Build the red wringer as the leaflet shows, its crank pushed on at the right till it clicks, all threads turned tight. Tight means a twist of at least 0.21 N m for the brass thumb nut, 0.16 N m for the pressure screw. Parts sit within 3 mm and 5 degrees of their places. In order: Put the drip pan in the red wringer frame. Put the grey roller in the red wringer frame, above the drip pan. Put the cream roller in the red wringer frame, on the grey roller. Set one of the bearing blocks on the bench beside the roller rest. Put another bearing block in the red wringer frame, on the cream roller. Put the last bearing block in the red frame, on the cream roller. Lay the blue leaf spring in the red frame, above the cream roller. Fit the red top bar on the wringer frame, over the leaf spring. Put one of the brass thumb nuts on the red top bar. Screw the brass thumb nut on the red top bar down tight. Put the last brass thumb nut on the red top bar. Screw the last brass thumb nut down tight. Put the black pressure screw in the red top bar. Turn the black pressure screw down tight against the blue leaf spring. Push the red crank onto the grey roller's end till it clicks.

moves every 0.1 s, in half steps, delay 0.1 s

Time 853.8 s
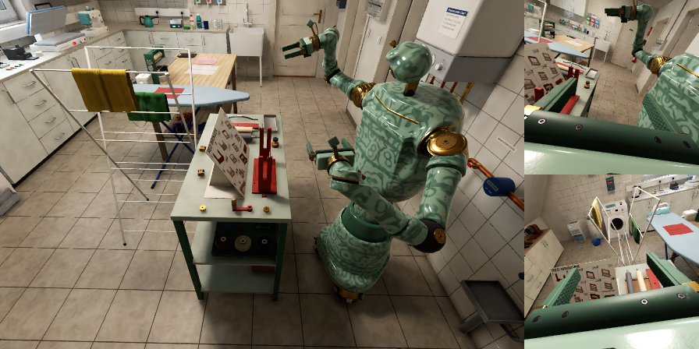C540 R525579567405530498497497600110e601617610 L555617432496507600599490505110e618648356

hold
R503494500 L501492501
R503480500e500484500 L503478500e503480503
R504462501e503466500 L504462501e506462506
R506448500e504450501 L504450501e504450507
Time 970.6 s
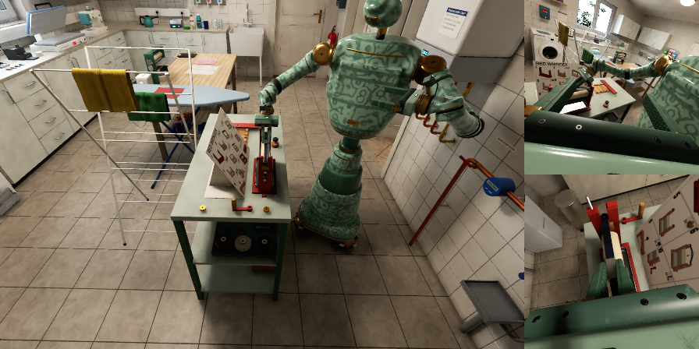C540 R505660496498573431400500502016e519633604 L604587466425507566565490575110e701617463

R503508500
hold
hold
R503502500501500499540
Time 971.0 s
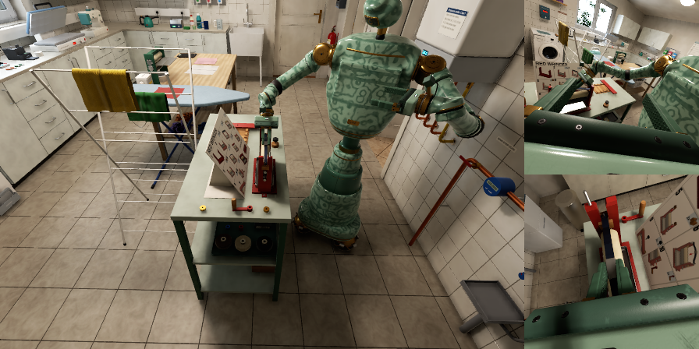C540 R505662496499572430400500502016e520635604 L604587466425507566565490575110e701617463

R503502500501500499540
R501500501503500500540
R500500500503500500524
R500498500
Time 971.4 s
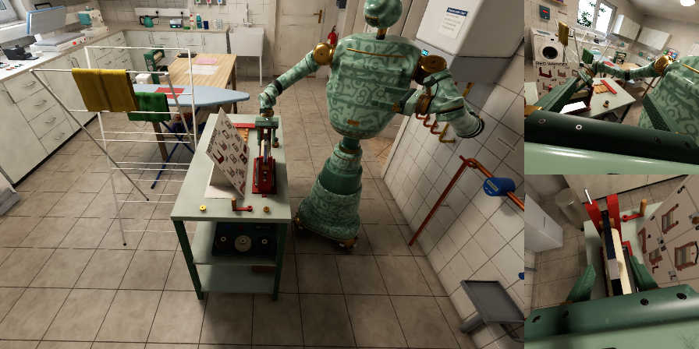C540 R506662496499572431400501502073e520635604 L604587465425507566565490575110e701617463

hold
R500494503
R500470514
R498448531500502500500
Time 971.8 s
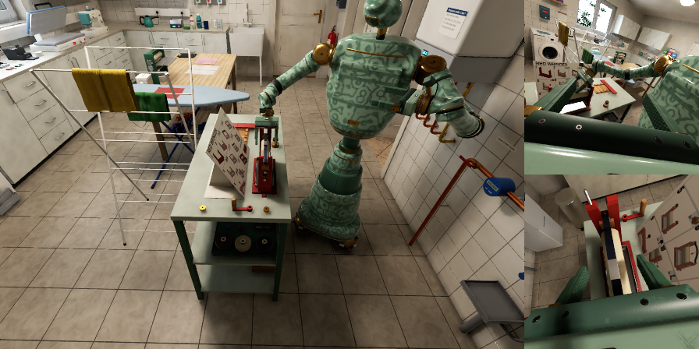C540 R506661496499573431400501502080e519634603 L604587465425507566565490575110e701617463

R493448554501508499500
R488458574503512497500e486450572
R484472595504518496500e496442591
R481484609507522496500e508440602
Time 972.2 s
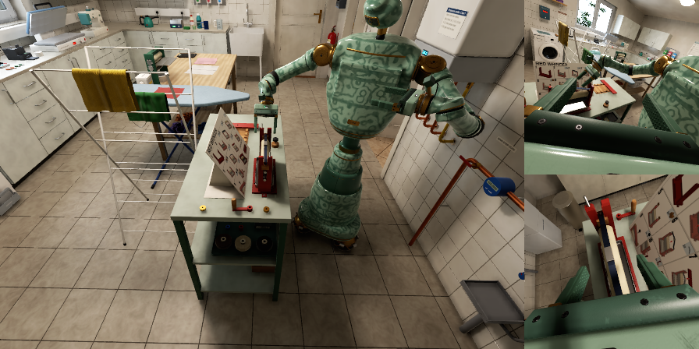C540 R504651509496573432400502509080e516625614 L604587466425507566565490575110e701617463

R478496612507526496500e529466597
R476508612507526496500e554506585
R470520612508526497500e572532575
R467532612508528497500
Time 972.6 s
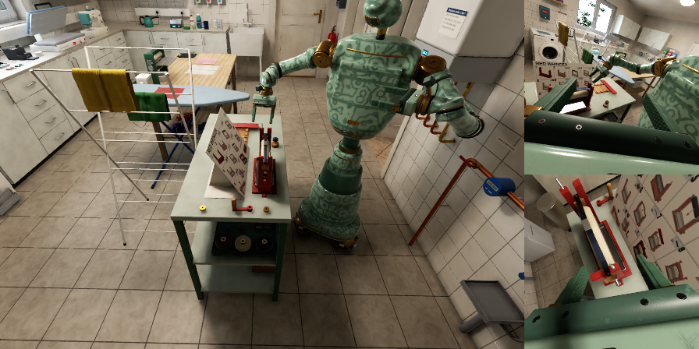C540 R500651532486577437404504526080e522619634 L604587466425507566565490575110e701617463

R466542608508530497500
R463548606508530497500
R463552606507534498500
R463552606507540498500e577528532
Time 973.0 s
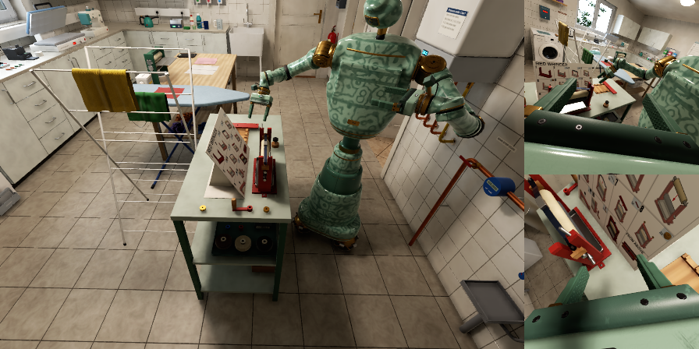C540 R493659554476580445411505546080e539626646 L604587466425507566565490575110e701617463

R463552606507546498500e575528522
R461552607507550498500e571528515
R463554608507554501500e571530507
R461554607504556504500e568534498
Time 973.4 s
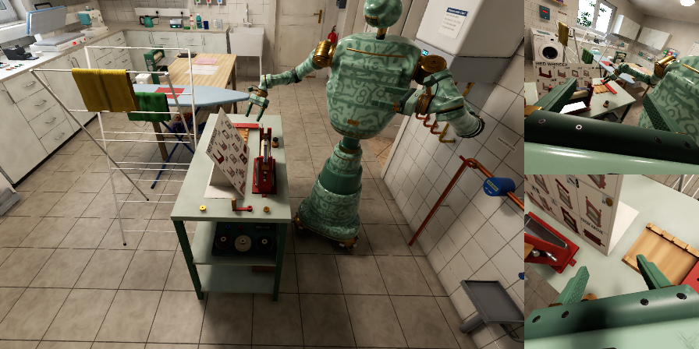C540 R485669576460582459431503573080e555631651 L604587466425507566565490575110e701616463

R463552606503556506500e563538489
R463550606502554507500e558540480
R463550606500552508500e552540475
R461552604500550511500e545540468
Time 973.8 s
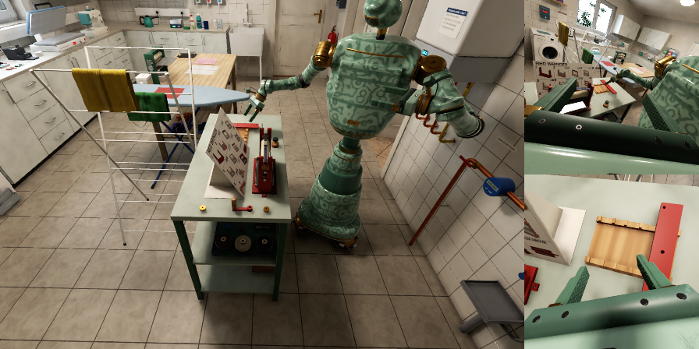C540 R477680599444580479465500594080e568639649 L604587466425507566565490575110e701617463

R461556601499548513500
R461560593499544513500
R465562572499532510500
R471556547499522507500e498526465
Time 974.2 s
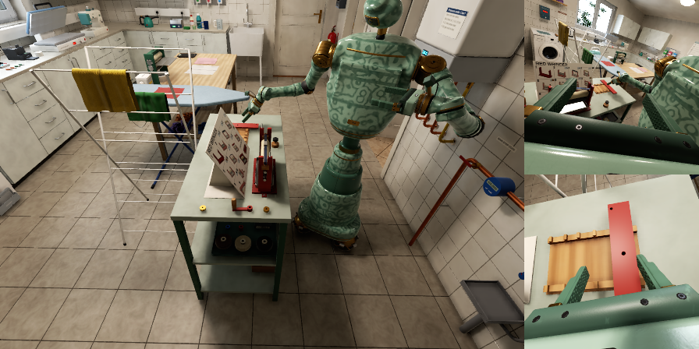C540 R468691619433575498496500600080e574646643 L604587466425507566565490575110e701617463

R485538524
R497516509
hold
hold
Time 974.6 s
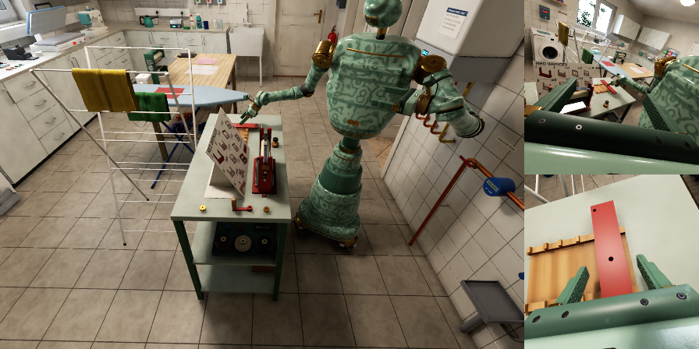C540 R465697624432573502503501600080e573649638 L604587466425507566565490575110e701616463

hold
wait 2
R500502500
hold
hold
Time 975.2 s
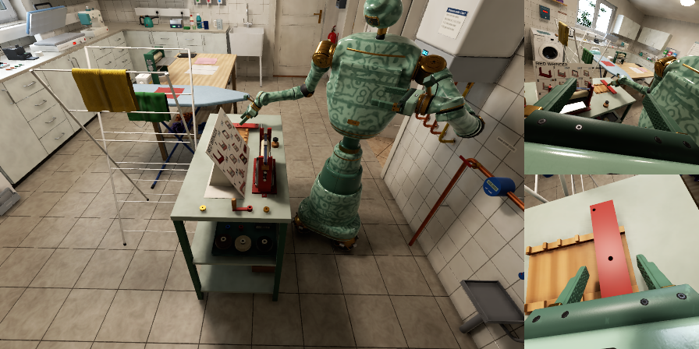C540 R465697624432573502503501600080e573649638 L604587466425507566565490575110e701616463

hold
R492506500500500503500
R482514499502500504500
R476526496
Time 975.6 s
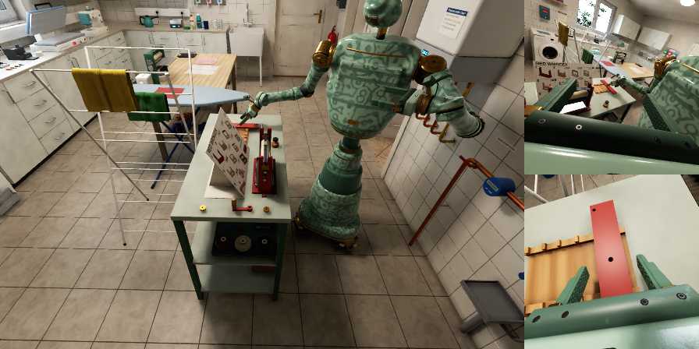C540 R464698624431572502503500600080e573649638 L604587466425507566565490575110e701616463

R476532496501502501500
R484528499
R490520499
hold
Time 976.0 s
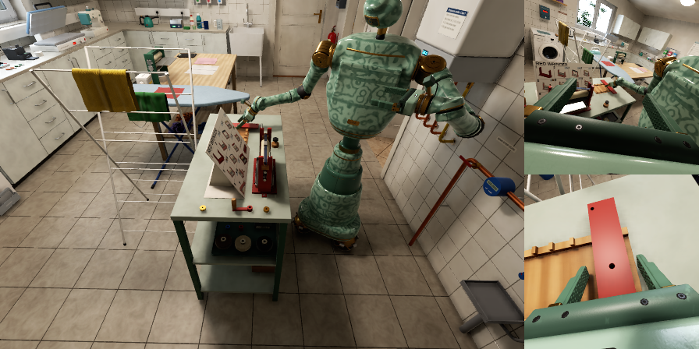C540 R459704623430572503504500600080e568651635 L604587466425507566565490575110e701616463

hold
R501500501
hold
R500500500500500500460
R500500500500500500460
R500500500500500500460
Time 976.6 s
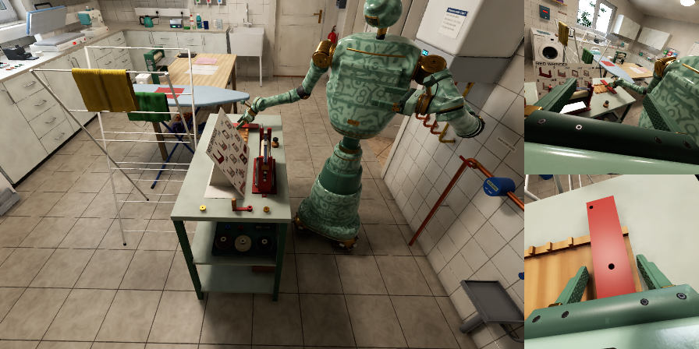C540 R459705623430572503504500600080e567651634 L604587466425507566565490575110e701616463

R500500500499500501460
R500494500499500501490
R500470500500500500490e504498507
R501438499500498500490e506492517
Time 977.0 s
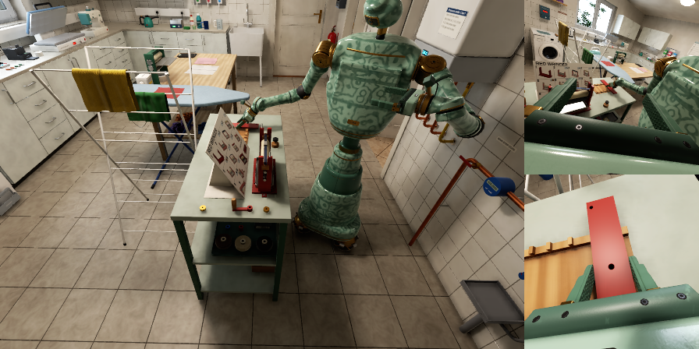C540 R459705623430572503504500600056e567651634 L604587466425507566565490575110e701616463

R505402486500494500500e506482528
R518380473501488499500e502474535
R520374464501486496500e495470537
R520378461501484496500
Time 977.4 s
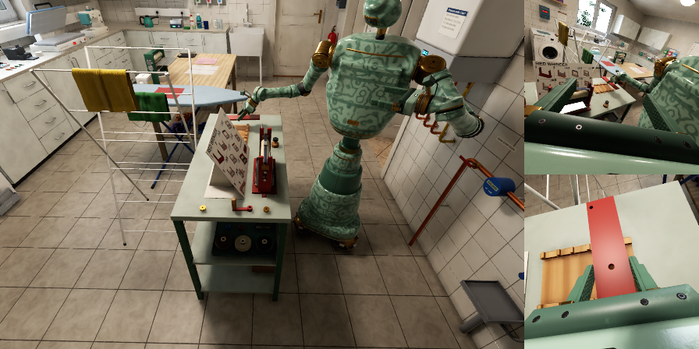C540 R462686619434575500499499600056e568648639 L604587466425507566565490575110e701617463

R520384459501482496500
R523384456501480496500e471462533
R526386450501476496500e464458529
R528390441501472496500
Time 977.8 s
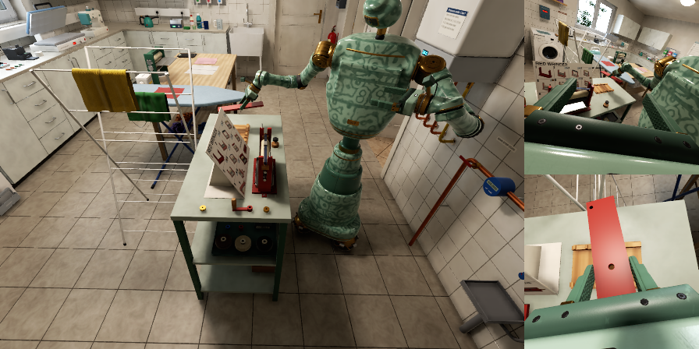C540 R467664610439579492485498599056e564640647 L604587466425507566565490575110e701617463

R534400430501464493500
R538414417500456492500
R542430404497446492500
R543448397496442493500
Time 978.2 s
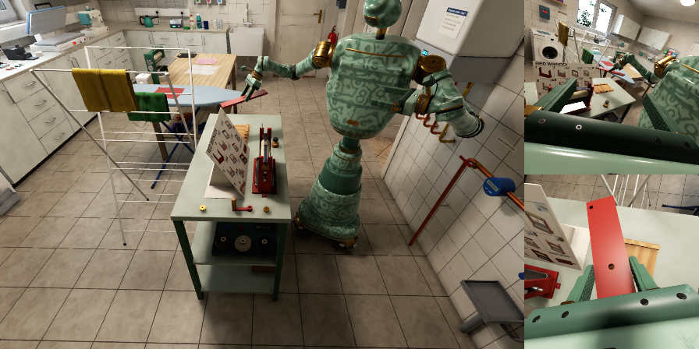C540 R475647594451584476457500590056e553628653 L604587466425507566565490575110e701617463

R546466391494438497500e453490480
R547478390492436500500e458502474
R548482386489438503500e458502471
R550484384487442505500e455500468
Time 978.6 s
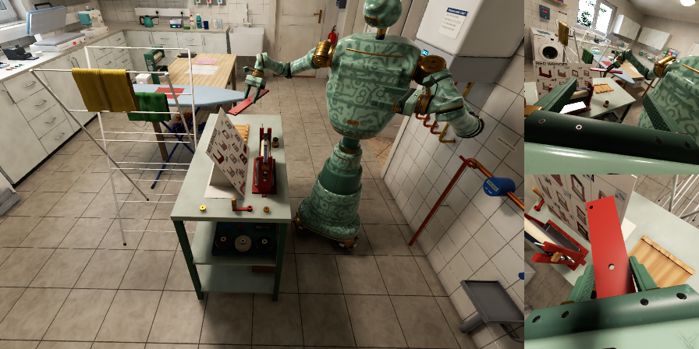C540 R484642571470584454421505561056e543624650 L604587466425507566565490575110e701617463

R551486386486446506500e455502463
R553488387485452507500e455500460
R553488387486460509500e452494457
R553488390486466509500e449488454
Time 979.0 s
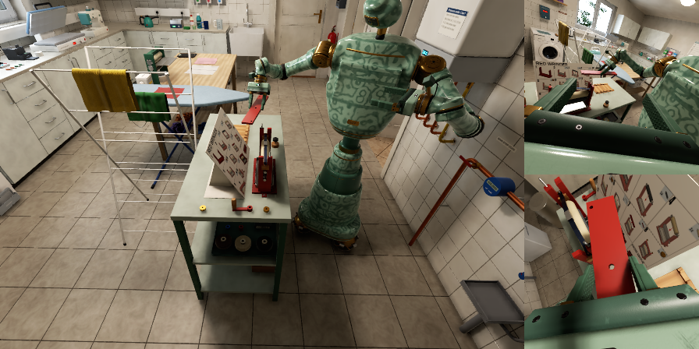C540 R494642547487578439404506527056e533624643 L604587466425507566565490575110e701617463

R554488391487470507500e445482447
R557492391490474507500
R560492394492482506500
R564494401492486503500e457492426
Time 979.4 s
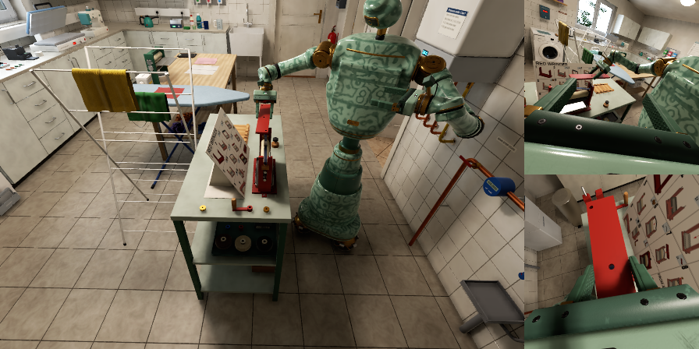C540 R505643523496574433400502507056e521620631 L604587466425507566565490575110e701617463

R567496407493492502500e478530413
R569498408494496503500e495556401
R561502422e508556414
R547508442e514546436
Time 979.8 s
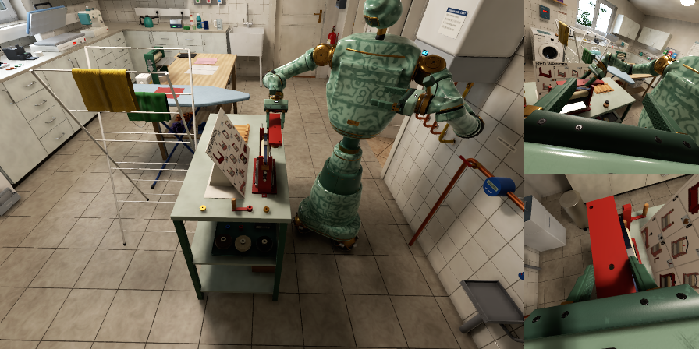C540 R518646503498573432400500503056e514624613 L604587466425507566565490575110e701617463

R526502470496498499500e511524466
Re504506490
R501488501
R503490503
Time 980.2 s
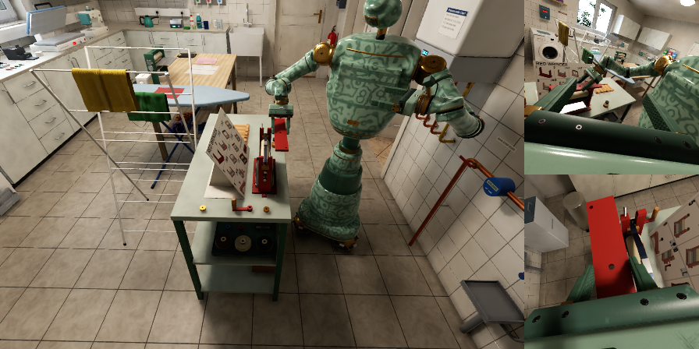C540 R522648498499572431400501502056e516631604 L604587465425507566565490575110e701616463

R501490501
R487490502
R470490502
R452488501
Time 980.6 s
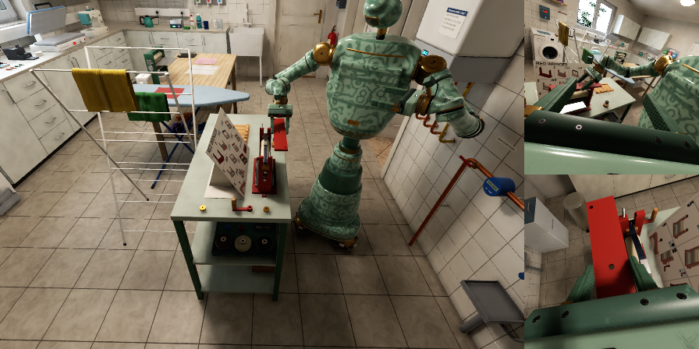C540 R520648497499572431400501502056e516630604 L604587465425507566565490575110e701617463

R439486500499502501500
R443488501
R456494502
R476502502
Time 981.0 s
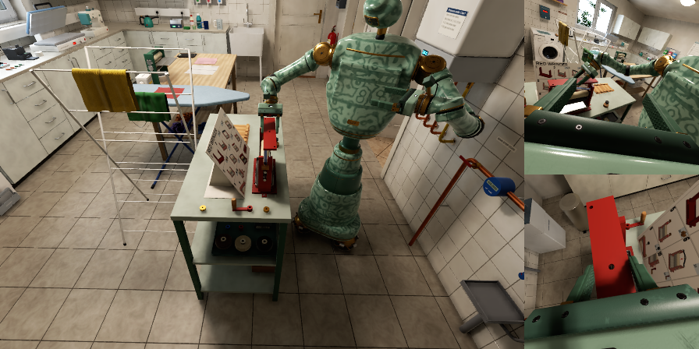C540 R508647497499572431400500502056e514627604 L604587465425507566565490575110e701616463

R489510503
R499514501
R503514503
R503508503
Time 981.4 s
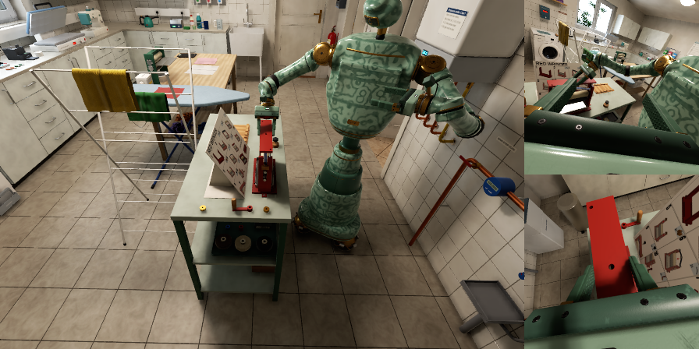C540 R505650497498572431400500503056e515628605 L604587465425507566565490575110e701617463

R503506503
hold
hold
hold
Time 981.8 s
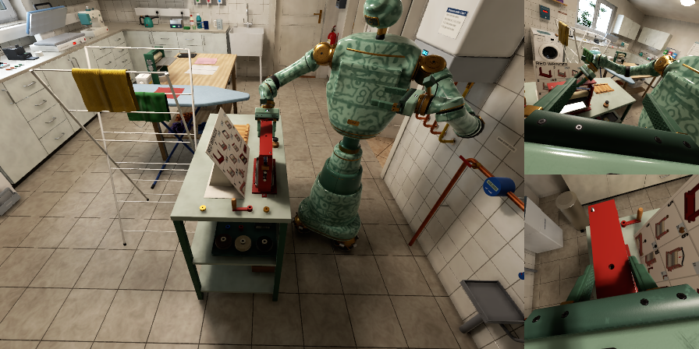C540 R506652497498573431400500503056e515629605 L604587465425507566565490575110e701616463

R503500503
R503506503
R503512503
R502516504
R502518504e510516498
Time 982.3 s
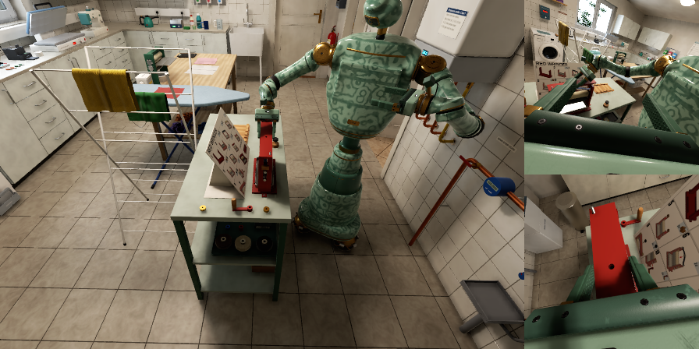C540 R506653497498572430400500503056e516629605 L604587465425507566565490575110e701616463

R502522504e510516496
R502522504504500498500e504508498
Re503504497
hold
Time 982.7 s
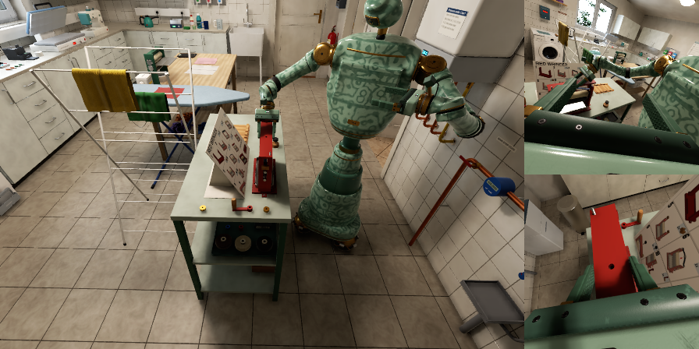C540 R506653497498570429400500503056e517631605 L605587466425507566565490575110e701617463

hold
R502510504503500500500
R502496504500498500500
R503476506496498499500
R506454506493498499500
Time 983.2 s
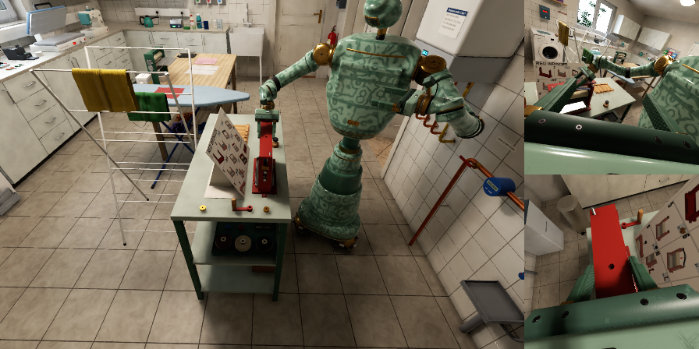C540 R505653497498570429400500503056e517631606 L604587465425507566565490575110e701617463

R523446508492498500500
R543460508492498500500
R567478511
R579486512
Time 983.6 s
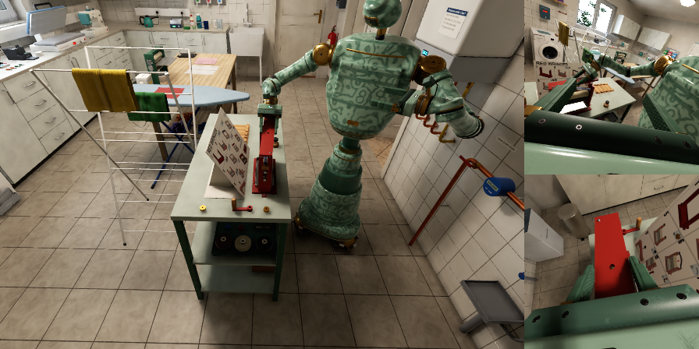C540 R510646497496567426400499505049e516629607 L604587465425507566565490575110e701617463

R562502507501496499460
R535508498501498499460e508516494
R513504498501498499460
R504500501500498500487
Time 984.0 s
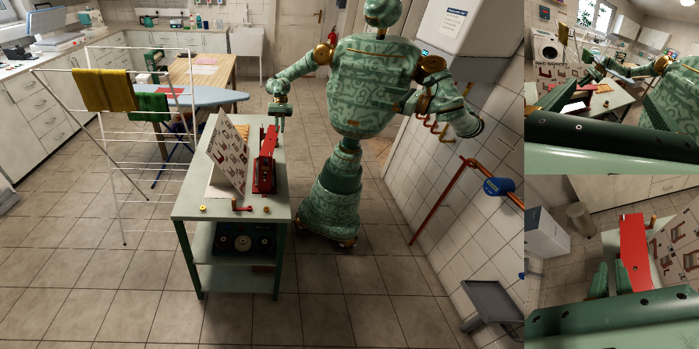C540 R521646498499567426400500502000e517631607 L604587465425507566565490575110e701617463

hold
hold
hold
R500500500500500500540
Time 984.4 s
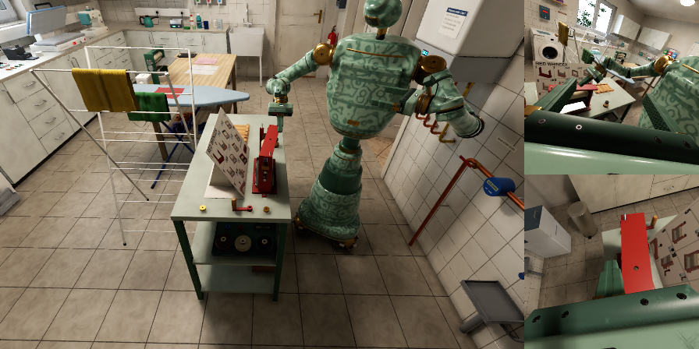C540 R521646498499567426400500501000e517631607 L604587466425507566565490575110e701617463

R500498500500500500540
R501498501500500500540
R501500501500500500540
hold
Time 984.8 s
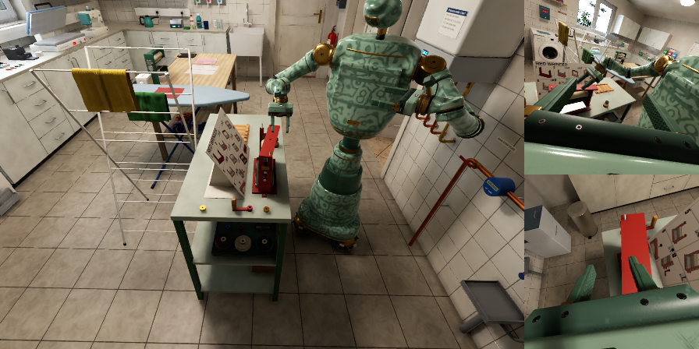C540 R521646498499567426400500501070e517631607 L604587466425507566565490575110e701617463

hold
R494500503500502500500
R483502506500508500500
R471504511503516500500
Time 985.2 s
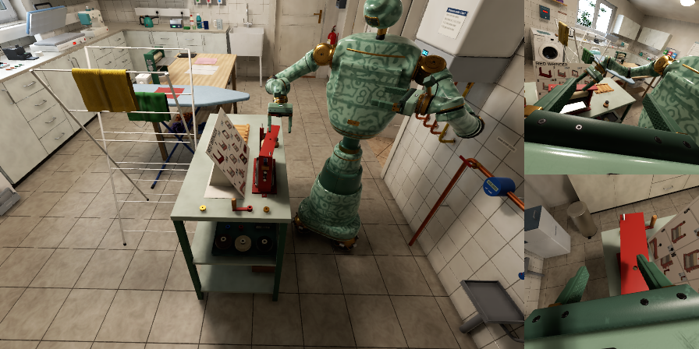C540 R520646498498567426400500503080e517631607 L604587466425507566565490575110e701617463

R458508515506524500500
R455516512506524500500
R467528499503516500500
R483536489e518528490
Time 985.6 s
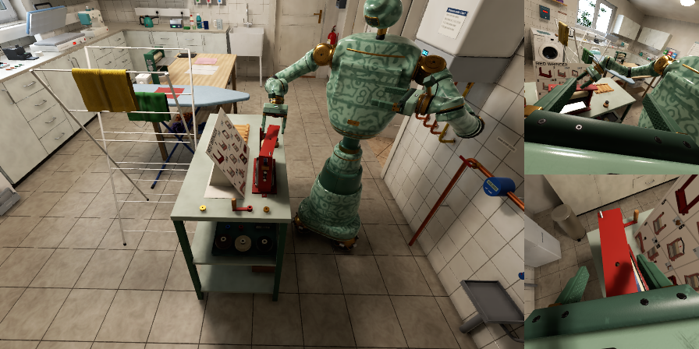C540 R512649501487569429402500518080e517630609 L604587466425507566565490575110e701617463

R495536485
R500532486
R498524490
R500514494
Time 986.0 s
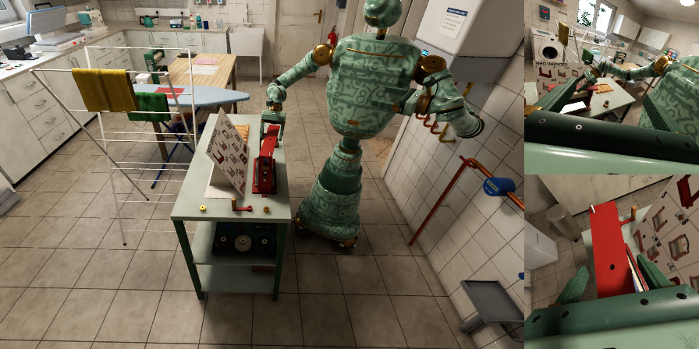C540 R511656497486569429402500519080e520635606 L604587466425507566565490575110e701617463

R501506499
hold
hold
hold
hold
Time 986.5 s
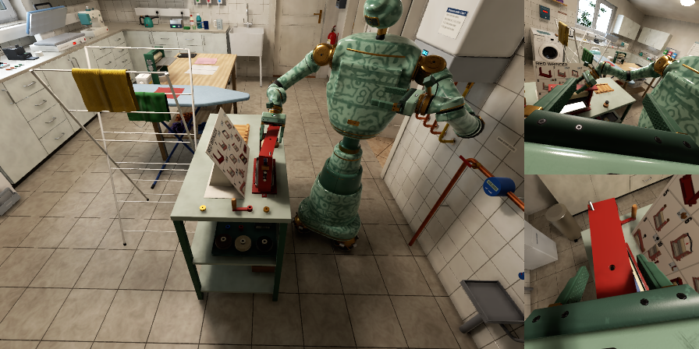C540 R511658497486569429402500519080e521636606 L604587466425507566565490575110e701617463

hold
R500498500
R499496501
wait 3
R500500500500500500460
R500500500500500500460
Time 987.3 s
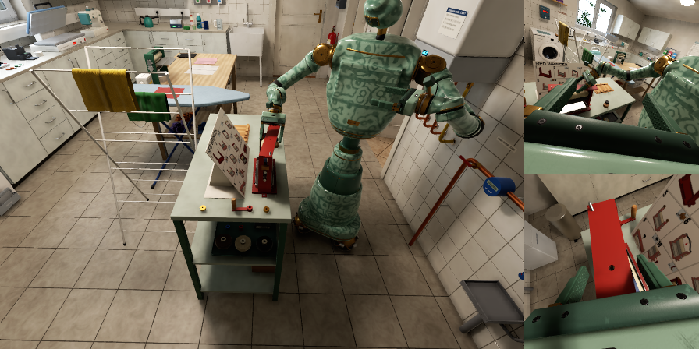C540 R510657497486569429402500519080e521636606 L604587466425507566565490575110e701617463

R500500500500500500460
R501498501500500500490
R501496501500500500490
R501492501503500500490
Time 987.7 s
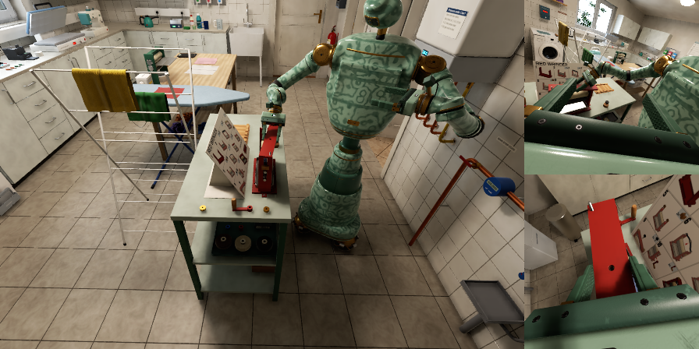C540 R510657497486569429402500519056e521636606 L604587466425507566565490575110e701617463

R501486501506500500500
R500478500507500498500
R500472500506500500500
R500472500503500500500
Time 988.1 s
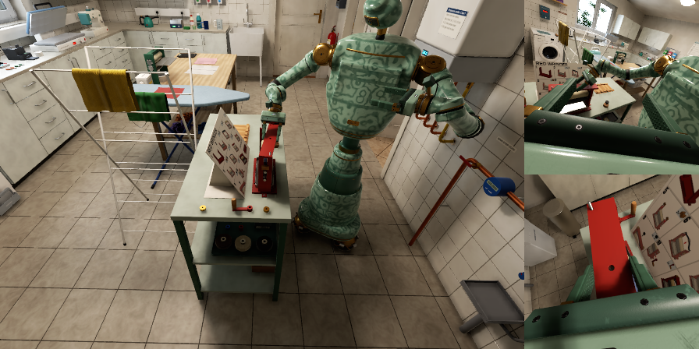C540 R510656497487573433402500519056e519634604 L604587465425507566565490575110e701617463

R503472503503500500500
hold
hold
hold
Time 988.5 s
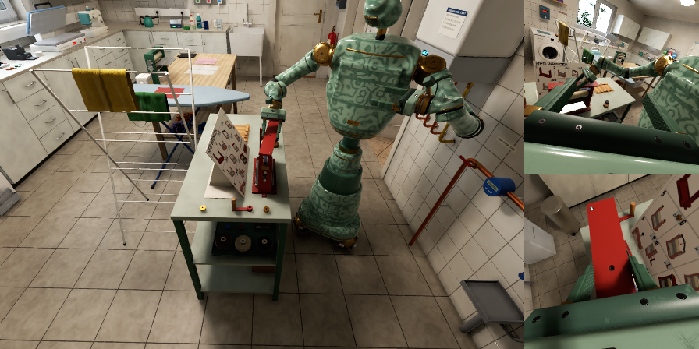C540 R510653497487575435402500519056e517632602 L604587465425507566565490575110e701617463

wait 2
R501490501
R500488503500498500500
R497488503500496500500
R494490503499494501500
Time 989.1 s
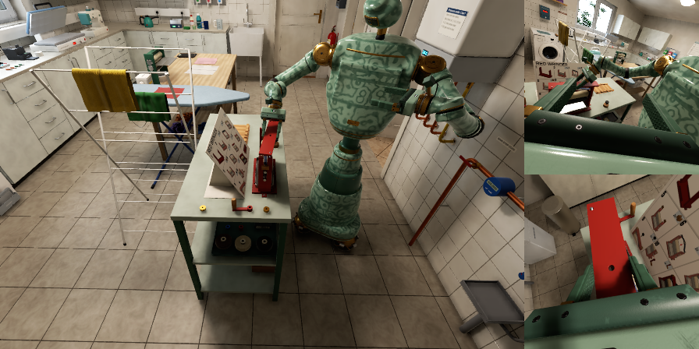C540 R510652497488575435402500519056e517632601 L604587465425507566565490575110e701617463

R492490503497492500500
R490492502497490500500
R490494502499488501500
R490494502499490501500
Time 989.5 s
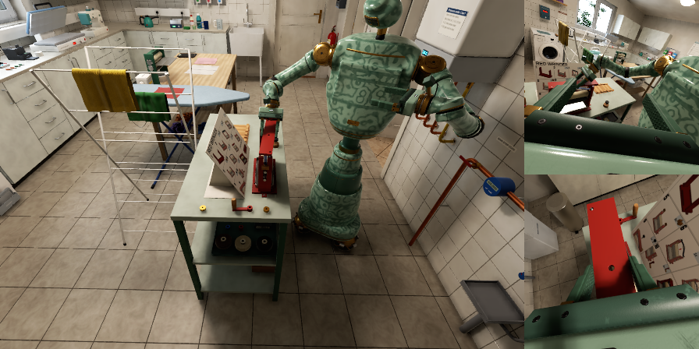C540 R508652497492575434401500512056e516630602 L604587465425507566565490575110e701617463

R490492502500492500500
R493492502500494500500
R496492502499494501500
hold
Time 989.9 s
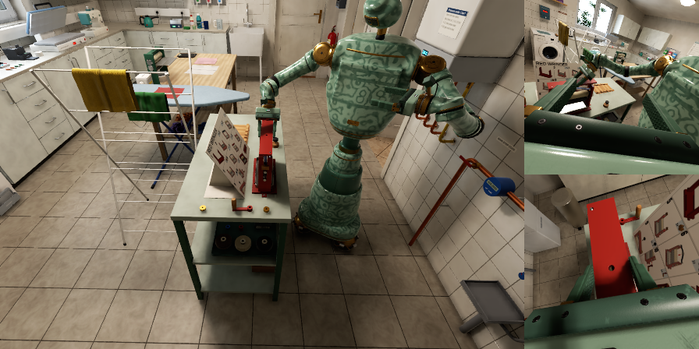C540 R506652497497575434400500505056e515629602 L604587465425507566565490575110e701617463

hold
R500492503499498499500
hold
hold
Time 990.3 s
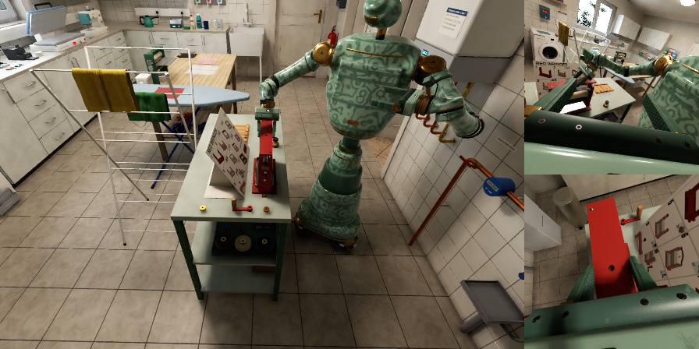C540 R505652497498575434400500503056e515628602 L604587465425507566565490575110e701617463

hold
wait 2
R504492504
hold
hold
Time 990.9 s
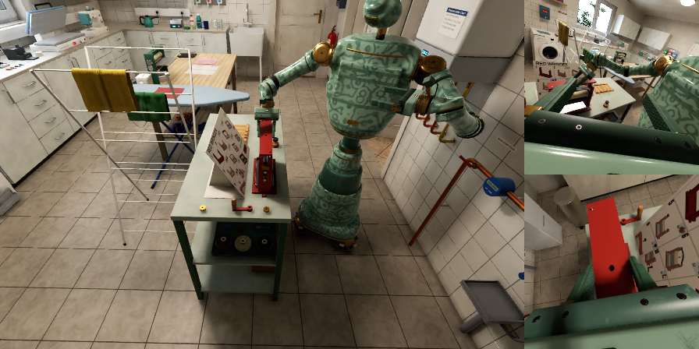C540 R505652497498575434400500503056e515628602 L604587465425507566565490575110e701617463

R503492503
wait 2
R503494503
R503494503497498500500
R503496503
R503496503496498502500
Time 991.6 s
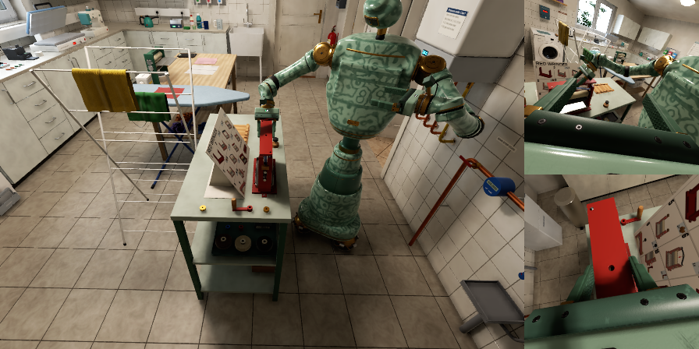C540 R505652497498574433400500503056e515629603 L604587465425507566565490575110e701617463

R504496504
R504496504496500499500
R504496504496500499500e507510504
R504498504496500499500e509512505
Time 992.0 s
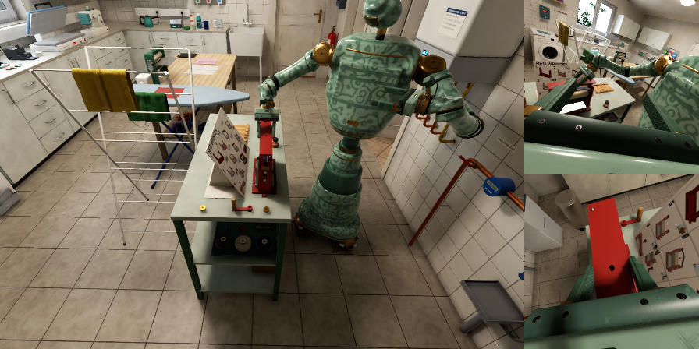C540 R505653497498573432400500502056e515629604 L604587465425507566565490575110e701617463

Re504506504
hold
R504496504497500500500
hold
